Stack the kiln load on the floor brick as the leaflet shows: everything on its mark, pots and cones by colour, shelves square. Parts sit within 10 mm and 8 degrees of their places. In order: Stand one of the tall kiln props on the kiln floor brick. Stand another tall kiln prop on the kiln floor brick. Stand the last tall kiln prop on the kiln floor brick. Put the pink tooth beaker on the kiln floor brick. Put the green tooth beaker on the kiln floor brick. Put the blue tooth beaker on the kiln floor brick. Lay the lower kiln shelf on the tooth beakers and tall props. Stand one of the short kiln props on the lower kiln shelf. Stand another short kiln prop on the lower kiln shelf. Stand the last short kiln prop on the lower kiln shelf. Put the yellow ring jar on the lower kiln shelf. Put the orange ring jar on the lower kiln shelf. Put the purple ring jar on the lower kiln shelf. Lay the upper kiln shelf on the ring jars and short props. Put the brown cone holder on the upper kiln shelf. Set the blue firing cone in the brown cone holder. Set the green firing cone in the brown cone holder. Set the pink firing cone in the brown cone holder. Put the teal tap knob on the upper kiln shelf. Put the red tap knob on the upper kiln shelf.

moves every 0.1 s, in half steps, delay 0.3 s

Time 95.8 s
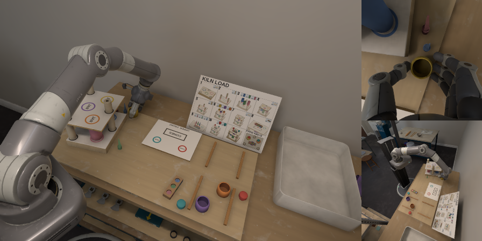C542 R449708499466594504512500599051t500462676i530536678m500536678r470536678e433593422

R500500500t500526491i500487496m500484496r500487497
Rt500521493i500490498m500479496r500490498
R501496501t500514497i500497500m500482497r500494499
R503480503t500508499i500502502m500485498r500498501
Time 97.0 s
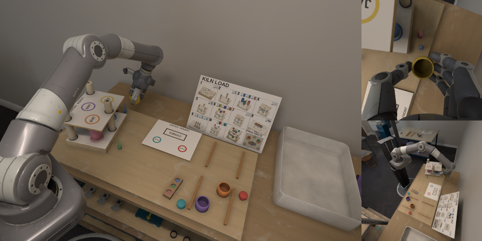C542 R452684503466594504512500599048t500466676i530529678m500537679r470530678e432584419

R442438453499528501500i500501500
R432460443500532500500m500495499
R424478435500534500500e425416436
R422496433497534500500
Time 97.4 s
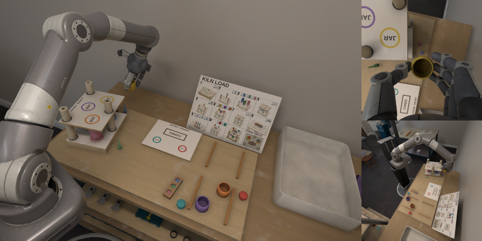C542 R446662499467594510527500596049t500465676i530531678m500537679r470531678e426567412

R426510438497532500500
R442520451497526500500t500502499
R465528470499516501500
R485530487500506500500
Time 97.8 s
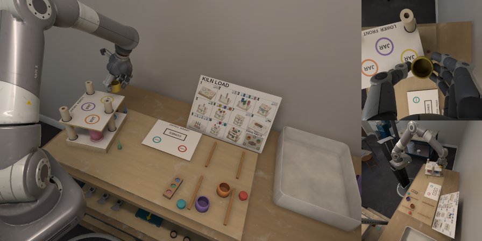C542 R429658485470594518551499586049t500464677i530531678m500536679r470531678e411548398

R497522497t500504499i500499500m500494499r500499500
R499512499499500501500t500507498i500498499m500492498r500498499
Rt500508498i500497499
hold
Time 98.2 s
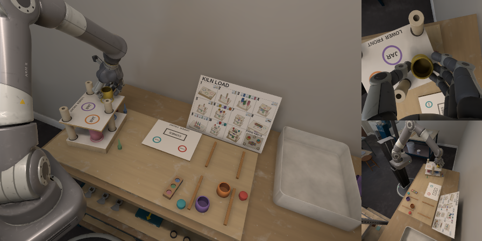C542 R423664480473594521560499580049t500464676i530531678m500536679r470531678e405543392

Rr500499500
Rt500506499m500491498
R500504500501500499500t500503499m500495499
R497514500t500501500m500499500
R494518497501500499500t500498500i500502500m500501500r500502500
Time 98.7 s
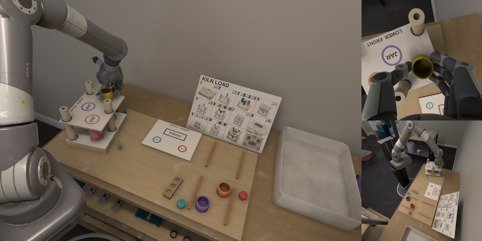C542 R423665479472594520560500580048t500466676i530529677m500537679r470529677e405544393

R499514499t500497500i500503500m500502500r500504500
R501506499t500496500i500505500m500503500r500505500
R501502499t500493500i500510500m500507500r500509500
Rt500486500i500517500m500514499r500517500
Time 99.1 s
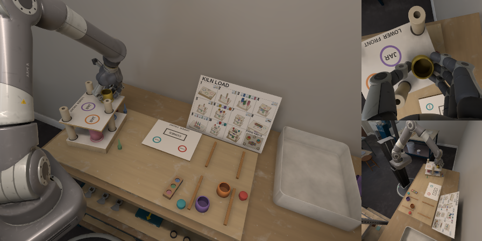C542 R422668479473594521560499580050t500465676i530529677m500538679r470529677e404544394

Rt500487500i500515500m500509499r500517500
Rr500515500
Ri500505501r500507501
Rr500501501
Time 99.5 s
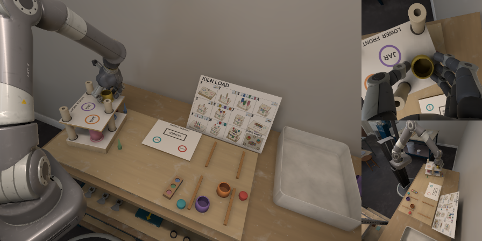C542 R422668479473594521560499580069t500455676i530542677m500547678r470542677e405544394

R500490500t500494500i500505500m500504500r500504500
R501468499r500504500
R509440495i500504500m500504500r500503500
R522414485499498499500e501468460
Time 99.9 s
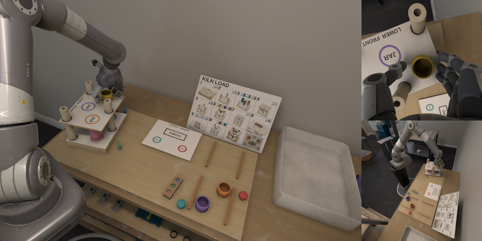C542 R422668479473594522560499580077t500449676i530550678m500550678r470551678e405544394

R545412468497494497500e508466459
R573436449494492494500
R598468437493490493500
R608496430493488493500
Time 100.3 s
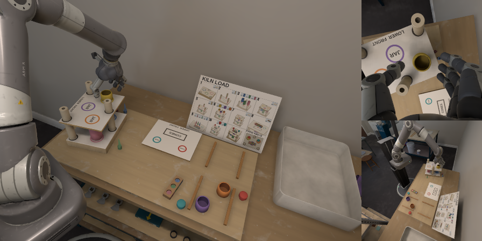C542 R424656478473594521559498580086t500444676i530554678m500554678r470554678e405539388

R606518429493488493500
R602532430493490493500
R602536433495490491500e532508511
R602538433495488491500e531512515
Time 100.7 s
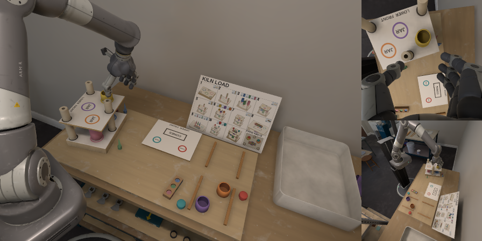C542 R444648465477596516553498585087t500444676i530554678m500554678r470554678e411534381

R601538432495488491500e536514515
R601538432495490491500e541514514
R602538430496490490500e544516514
R601538432496490490500e546518514
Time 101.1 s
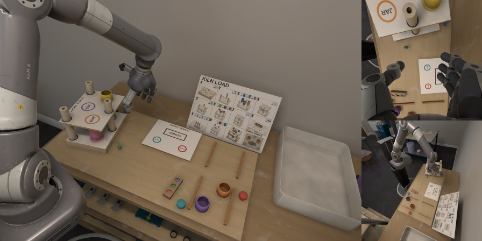C542 R466655449481598511546499589087t500444676i530554678m500554678r470554678e419536383

R601538432497490491500e549520514
R602538433497490491500
R601538432496490490500
R601538432496490490500
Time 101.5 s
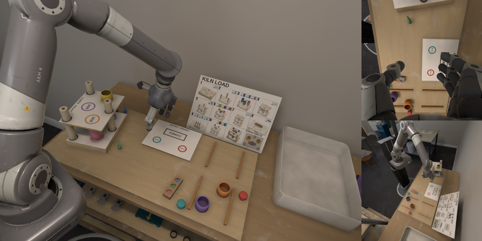C542 R488664434486599506538500592087t500444676i530554678m500554678r470554678e429539386

R601538432496490490500
R601538432497490489500e559532504
R601538432499490490500e561532500
R601538432499488490500e567534494
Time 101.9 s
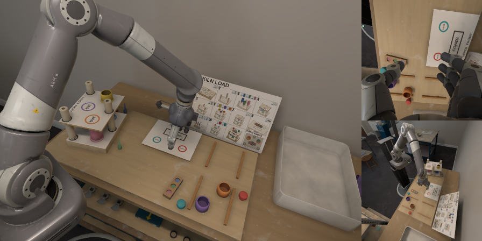C542 R511672418492600503531500595087t500444676i530554678m500554678r470554678e443545388

R601538432499488490500e568536490
R599540433499490490500
R595542434497490489500
R591542438499492490500
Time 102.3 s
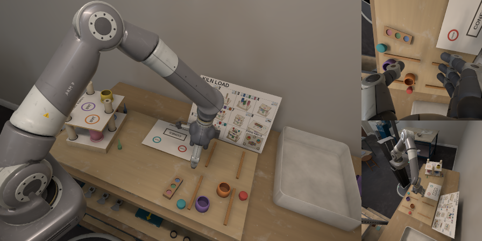C542 R536682401499600500521500598087t500444676i530554678m500554678r470554678e461555387

R575540451500492492500
R552534464499494493500
R530526479500496494500
R513518493
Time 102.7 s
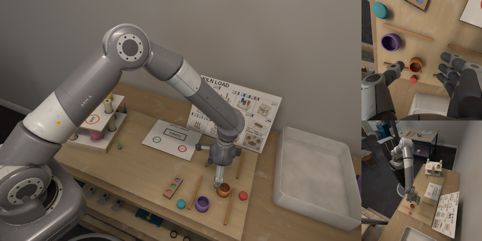C542 R555690388504600499515500599087t500444676i530554678m500554678r470554678e473562383

R504510499
hold
hold
hold
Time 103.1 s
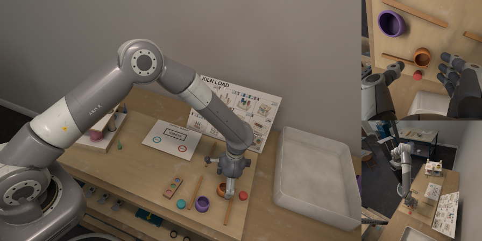C542 R563697383507600499511500599087t500444676i530554678m500554678r470554678e480567381

hold
R497524503t500508500i500492500m500492500r500492500
R496548504t500512500i500488500m500488500r500488500e511532514
R496554504t500512500i500488500m500488500r500488500e511534514
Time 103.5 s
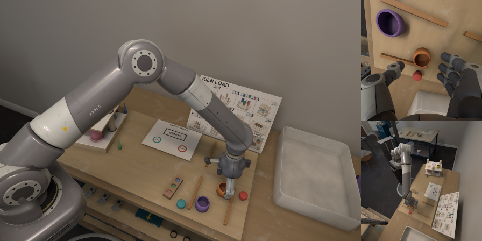C542 R563697383508600499511500599087t500444676i530554678m500554678r470554678e480567381

R498544504t500512500i500488500m500488500r500488500
R499524501t500512500i500488500m500488500r500488500
R499508499t500503500i500498500m500499500r500498500
Rt500512498i500494499m500494499r500494499
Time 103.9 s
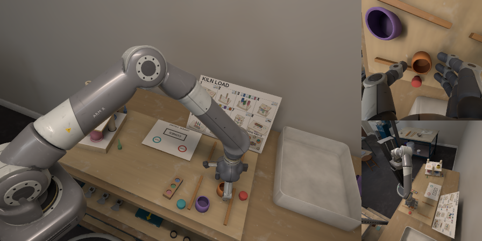C542 R562707384507600499512500599065t500454676i530543678m500543678r470543678e482574383

Rt500522493i500488497m500488497r500488497
Rt500530490i500483496m500483496r500483496
R500496500t500524492i500488497m500483496r500488497
R496480501t500519495i500493499m500480496r500493499
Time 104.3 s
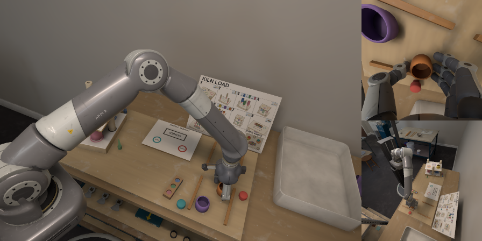C542 R562709384508600499511500599051t500462676i530536678m500536678r470536678e482574383

R486462505t500513497i500500501m500481497r500496500
R457446516500496500500t500507499i500503502m500484498r500499501
R430438528500492500500t500504500i500505502m500486498r500501501
R409438538500490500500t500502500i500506501m500488498r500502500
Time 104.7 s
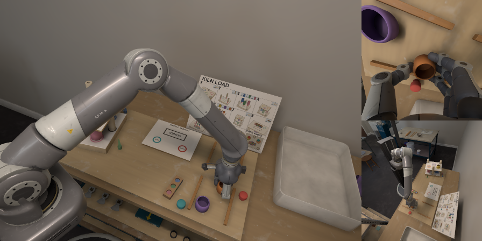C542 R562707384508600499512500599045t500471674i530522675m500540678r470526676e482573383

R396444541499490501500t500501500m500490498r500503500
R392450543499490501500t500499500r500503501e412438512
R389454546499490501500i500502501m500492499r500503501
R386456546499488501500i500502501
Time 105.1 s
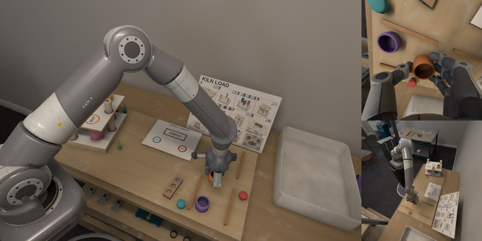C542 R548694389509600500507499600047t500468675i530526677m500539679r470526677e470558383

R387458544499488501500t500501500r500502500
R389458543499490501500
R389458546500490503500t500502500
R389458546500488503500t500504499e417464477
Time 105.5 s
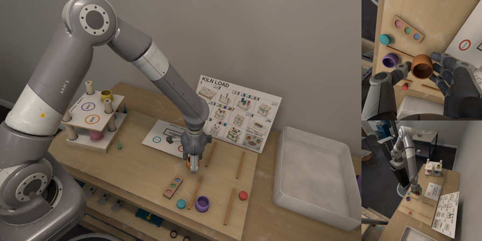C542 R524684399509600501498500600048t500465676i530530678m500536679r470530678e450545384

R387458544499488501500e419468473
R387458544499488501500r500499500e427468464
R387458544499488501500m500494499
R390460544499490501500
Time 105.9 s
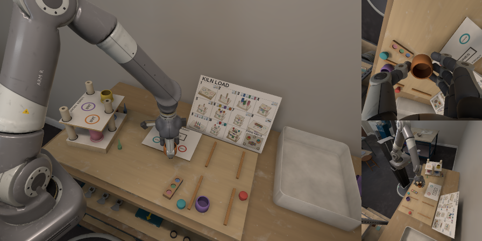C542 R496673410508600502488499599048t500464676i530530678m500535679r470531678e427533377

R390460544499490501500
R390458544499488501500
R390458544500488503500
R390458544501490501500t500503499
